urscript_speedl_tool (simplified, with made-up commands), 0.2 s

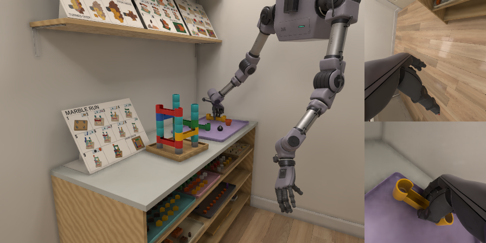R 266 454 1959, 0 100 -1, 52 1 85, 32, tips 15 23 124, 23 70 125, 5 70 125, -11 40 66, -27 38 60. L 446 563 927, 50 84 -21, 76 -31 58, 96, tips 15 12 123, 26 -105 124, 5 -106 125, -16 -106 122, -40 -102 103. Base. Camera 1224, 0 24 97, 100 0 0

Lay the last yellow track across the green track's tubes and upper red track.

right: speedl(in_tool([0.000, 0.000, 0.000, 0.00, 0.00, 0.00]), a=5)
right: rq_move(188)
right: set_thumb([0.000, 0.007, 0.000])
right: set_index([-0.002, -0.017, 0.000])
right: set_middle([0.000, -0.018, 0.000])
right: set_ring([0.000, 0.000, 0.000])
right: set_little([0.000, 0.000, 0.000])
left: speedl(in_tool([0.000, 0.000, 0.000, 0.00, 0.00, 0.00]), a=5)
left: rq_move(0)
left: set_thumb([0.000, 0.000, 0.000])
left: set_index([0.000, 0.000, 0.000])
left: set_middle([0.000, 0.000, 0.000])
left: set_ring([0.000, 0.000, 0.000])
left: set_little([0.000, 0.000, 0.000])
set_base([0.000, 0.000, 0.00])
